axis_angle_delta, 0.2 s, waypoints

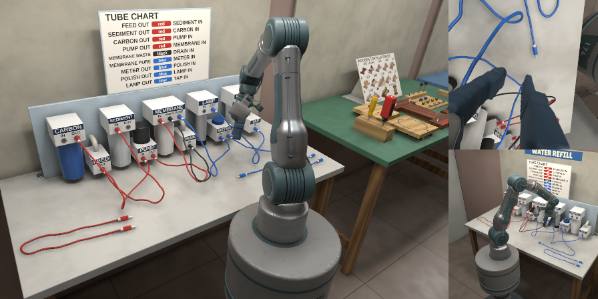R 480 -44 162, -12 21 -97, -92 34 19, 32. Base. Camera -648 506 796, 80 -35 -49, -37 -93 6

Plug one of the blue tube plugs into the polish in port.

position: -3.8 -0.9 -4.8; rotation: 0.04 0.23 0.97 15.9
base: 0.0 0.0 0.0
